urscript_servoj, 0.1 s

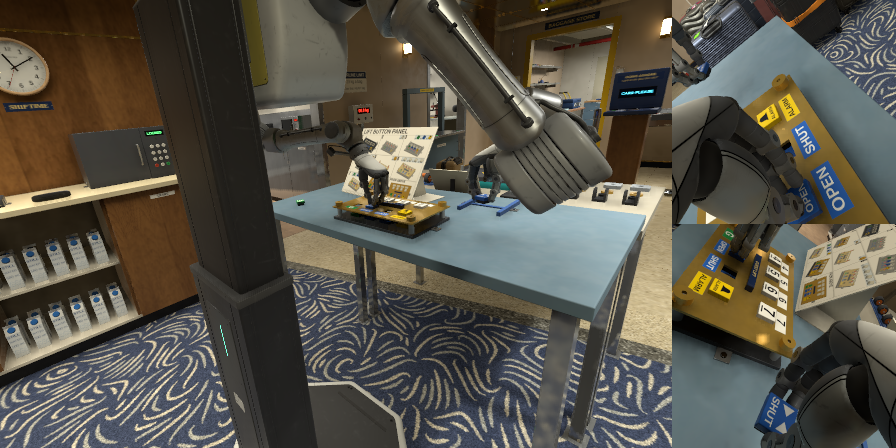R joints 5 38 -17 121 62 -78 -37, 468 -246 957, 1 -1 -100, 31 95 0, 27, tips 15 29 134, 26 72 135, 6 72 135, -12 47 60. L joints 22 42 -60 125 51 -60 -21, 388 68 921, 0 1 -100, 0 100 1, 5, tips 17 -40 134, 26 -61 135, 7 -61 135, -11 -44 71. Torso joints 919. Base. Camera -355 -594 1196, 62 71 -33, 73 -68 -9
servoj([0.0826, 0.6712, -0.2947, 2.1062, 1.0856, -1.3632, -0.6462]) # right
rq_move(189) # right
set_thumb([0.015, 0.029, 0.134]) # right
set_index([0.026, 0.072, 0.135]) # right
set_middle([0.006, 0.072, 0.135]) # right
set_ring([-0.012, 0.047, 0.060]) # right
servoj([0.3757, 0.7342, -1.0409, 2.1831, 0.8918, -1.0492, -0.3596]) # left
rq_move(242) # left
set_thumb([0.017, -0.040, 0.134]) # left
set_index([0.026, -0.061, 0.135]) # left
set_middle([0.007, -0.061, 0.135]) # left
set_ring([-0.011, -0.044, 0.071]) # left
set_torso([0.919])
set_base([0.000, 0.000, 0.0000])

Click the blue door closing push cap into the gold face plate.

servoj([0.1034, 0.6012, -0.4006, 2.1773, 1.0044, -1.3979, -0.5789]) # right
rq_move(226) # right
set_thumb([0.014, 0.049, 0.128]) # right
set_index([0.024, 0.062, 0.132]) # right
set_middle([0.006, 0.062, 0.132]) # right
servoj([0.3718, 0.7420, -1.0377, 2.1862, 0.9012, -1.0402, -0.3688]) # left
rq_move(218) # left
set_thumb([0.016, -0.034, 0.135]) # left
set_index([0.026, -0.068, 0.136]) # left
set_middle([0.007, -0.068, 0.136]) # left
set_torso([0.917])
